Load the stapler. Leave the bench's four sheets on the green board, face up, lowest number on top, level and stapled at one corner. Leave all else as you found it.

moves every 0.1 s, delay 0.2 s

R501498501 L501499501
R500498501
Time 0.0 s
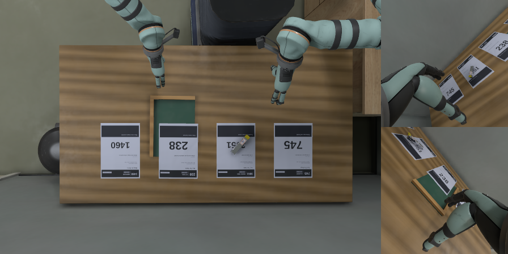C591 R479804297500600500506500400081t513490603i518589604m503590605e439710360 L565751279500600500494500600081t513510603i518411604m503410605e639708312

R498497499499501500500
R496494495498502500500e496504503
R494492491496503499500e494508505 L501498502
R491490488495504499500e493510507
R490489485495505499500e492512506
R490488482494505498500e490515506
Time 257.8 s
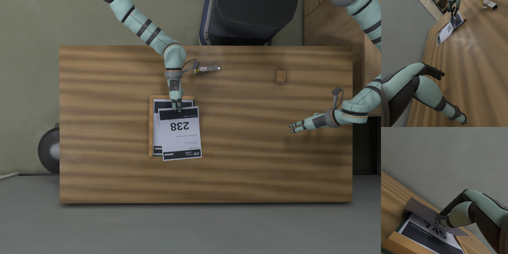C591 R495815264511572431488432428000t513533606i514543605m506537560e440783361 L607806252499600500590501543081t513511603i518412605m503411605e681783307

R500500509t500486499i498521501
R501497515500500501500t500491499i499512499
R500491517504500504500i500504498m500500501
R499484515508500508500
R499481511511500510500
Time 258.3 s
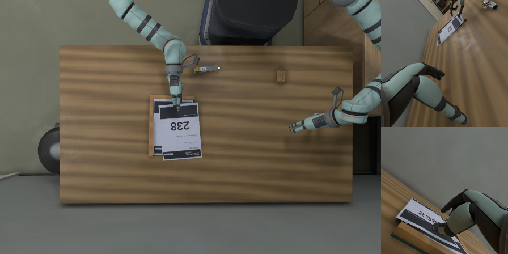C591 R495815269510572432489433427018t512519605i512561606m505537562e439783364 L607806252499600500590501543081t513511603i518412605m503411605e681783307

R499481506512499510500
R499487503507499507500
hold
hold
hold
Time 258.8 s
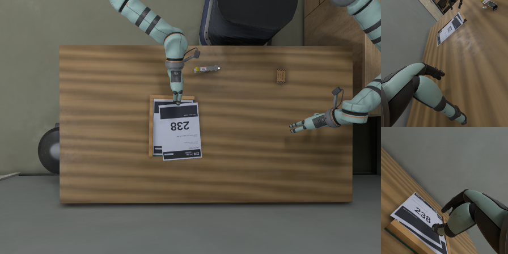C591 R494808273499583444499444417018t512518604i513561605m505537563e439771365 L607806252499600500590501543081t513511603i518412605m503411605e681783307

R501501487500502500500
R502503473500504500500e507514471
R502505461500505500500e511518464
R502506454500505500500
R502507452500506500500
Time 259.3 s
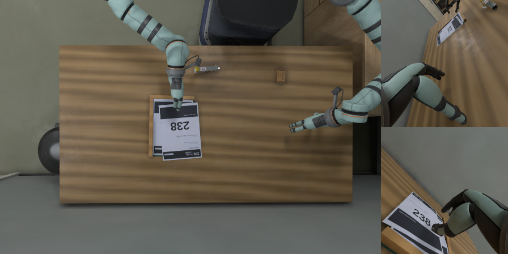C591 R494810265497583444496444417018t512518604i513561605m505537563e441774360 L607806252499600500590501543081t513511603i518412605m503411605e681783307

R503507454500506500500
R502507458499505500500
R502509465499504500500e520513472
R501513480499503500500e514511482
R500516493
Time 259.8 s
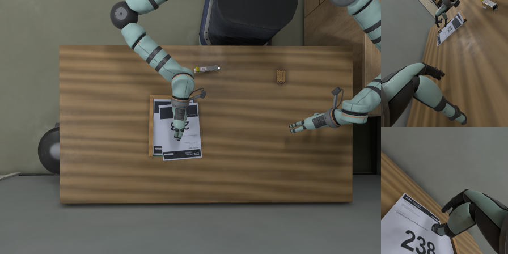C591 R495815240492583445487445418018t512518604i513561605m505537563e450785340 L607806252499600500590501543081t513511603i518412605m503411605e681783307

R499512499
R500506501
hold
R500500501
hold
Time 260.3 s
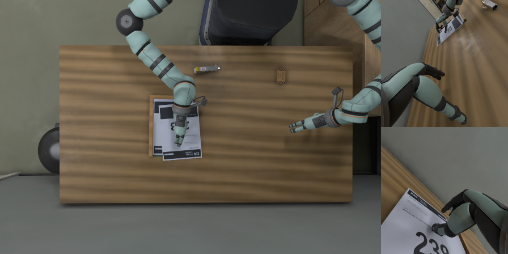C591 R495821236491583445486444418017t512519604i513561605m505537563e454789336 L607806252499600500590501543081t513511603i518412605m503411605e681783307

hold
R498499502
R495499504
R492498506t500498500
R490498508
R488498508t500497500
R488499508t500497501
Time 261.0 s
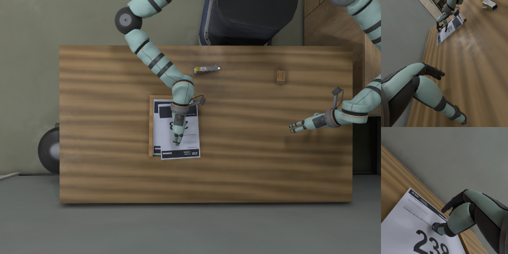C591 R494821237491583445486444418017t513520604i513561605m505537563e453789337 L607806252499600500590501543081t513511603i518412605m503411605e681783307

R490499507
R493499505
R495498503t498497500
R497497502t498497500
R499493502
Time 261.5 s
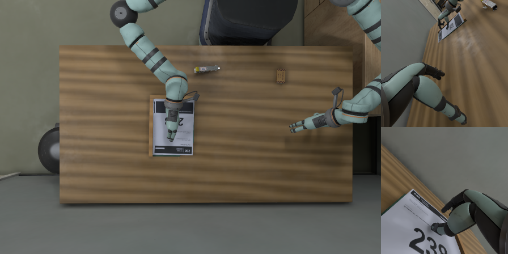C591 R488821240491583445486444418018t514519605i513561605m505537563e449788342 L607806252499600500590501543081t513511603i518412605m503411605e681783307

R500488504
R501481511500499500500t500501500e495486505
R501477521500497500500
R501481535500495500500t500502500
R501486547500494500500
